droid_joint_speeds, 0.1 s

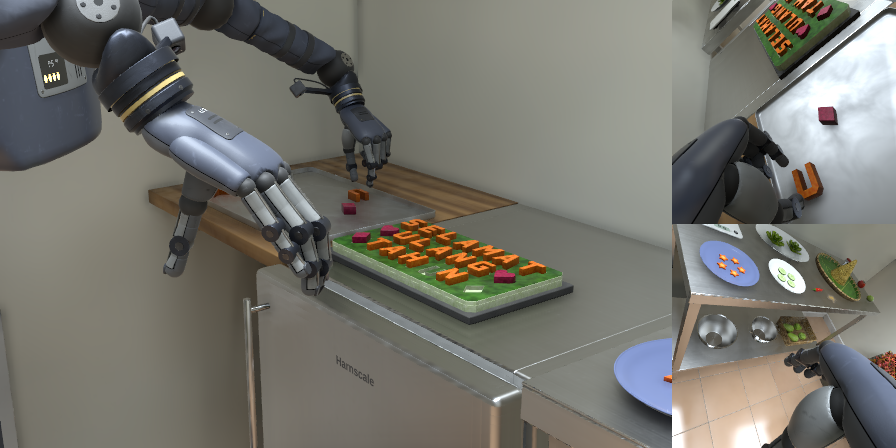R joints -6 104 2 122 75 -49 43, 473 -387 252, 0 0 -100, 100 0 0, 96, tips 15 -12 123, 21 106 124, 4 106 125, -13 107 122, -28 104 102. L joints 50 82 -88 44 157 -66 -107, 368 675 46, 0 0 -100, -73 68 0, 19, tips 15 -23 124, 15 -71 125, 6 -44 74, -10 -40 66, -22 -39 60. Torso joints 774. Base. Camera 696 -1068 510, -20 93 -30, 98 21 -2

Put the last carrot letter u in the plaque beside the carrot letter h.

[0.03, -0.01, -0.02, 0.00, 0.00, -0.01, -0.01, 0.00, 0.000, 0.000, 0.000, 0.000, 0.000, 0.000, 0.000, 0.000, 0.000, 0.000, 0.000, 0.000, 0.000, 0.000, 0.000, -0.06, -0.03, 0.01, -0.03, 0.04, 0.02, -0.04, 0.78, 0.000, 0.037, 0.000, 0.001, -0.029, 0.000, 0.000, 0.000, 0.000, 0.000, 0.000, 0.000, 0.000, 0.000, 0.000, -0.001, 0.000, 0.000, 0.00]
